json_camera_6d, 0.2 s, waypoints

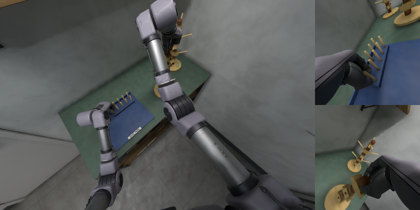R 54 -293 551, 0 44 90, 42 -81 40, 24, tips 15 27 124, 22 67 125, 5 64 125, -12 43 55, -28 40 51. L -317 45 730, 1 39 92, -4 92 -38, 10, tips 15 -34 124, 22 -61 125, 5 -58 126, -11 -40 66, -27 -38 60. Base. Camera 752, 0 -44 -90
{"right": {"position": [0.054, -0.293, 0.551], "rotation": [-0.906, -0.381, 0.185, 0.423, -0.814, 0.398], "gripper": 0.024, "thumb": [0.015, 0.027, 0.124], "index": [0.022, 0.067, 0.125], "middle": [0.005, 0.064, 0.125], "ring": [-0.012, 0.043, 0.055], "little": [-0.028, 0.040, 0.051]}, "left": {"position": [-0.317, 0.045, 0.730], "rotation": [0.999, 0.035, -0.020, -0.040, 0.922, -0.385], "gripper": 0.010, "thumb": [0.015, -0.034, 0.124], "index": [0.022, -0.061, 0.125], "middle": [0.005, -0.058, 0.126], "ring": [-0.011, -0.040, 0.066], "little": [-0.027, -0.038, 0.060]}, "base": [0.000, 0.000, 0.000]}

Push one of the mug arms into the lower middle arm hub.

{"right": {"position": [0.054, -0.291, 0.557], "rotation": [-0.901, -0.391, 0.189, 0.435, -0.806, 0.401], "gripper": 0.009, "thumb": [0.018, 0.050, 0.117], "index": [0.021, 0.055, 0.122], "middle": [0.005, 0.053, 0.121], "ring": [-0.012, 0.043, 0.056], "little": [-0.027, 0.040, 0.051]}, "left": {"position": [-0.317, 0.044, 0.730], "rotation": [0.999, 0.034, -0.020, -0.039, 0.923, -0.383], "gripper": 0.002, "thumb": [0.015, -0.038, 0.124], "index": [0.022, -0.057, 0.125], "middle": [0.005, -0.052, 0.126], "ring": [-0.011, -0.040, 0.066], "little": [-0.027, -0.038, 0.059]}, "base": [0.000, 0.000, 0.000]}
